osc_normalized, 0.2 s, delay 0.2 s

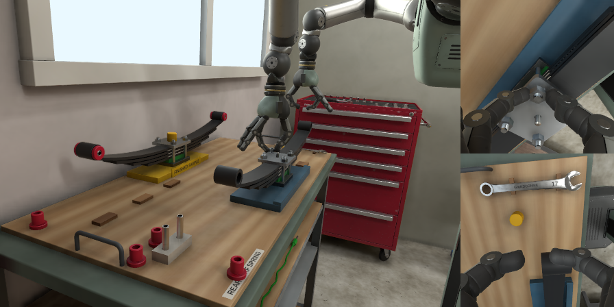R 456 -300 188, 0 -1 -100, -100 0 0, 23, tips 0 -21 128, 23 98 133, 0 20 131, -23 102 129. L 459 54 115, -4 7 -100, -82 -58 0, 14, tips 0 18 144, 23 -88 140, 0 -15 146, -23 -90 139. Base. Camera 183 967 343, 39 -88 -26, -91 -42 5

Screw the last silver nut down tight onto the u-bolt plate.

[0.000, 0.000, 0.000, 0.000, 0.000, 0.000, 0.63, 0.000, 0.000, 0.000, 0.000, 0.000, 0.000, 0.000, 0.000, 0.000, 0.000, 0.000, 0.000, 0.000, 0.002, 0.000, -0.003, 0.007, -0.127, 0.69, 0.000, 0.012, -0.001, 0.000, 0.000, 0.000, 0.000, -0.015, -0.001, 0.000, 0.002, -0.002, 0.000, 0.000, 0.000]
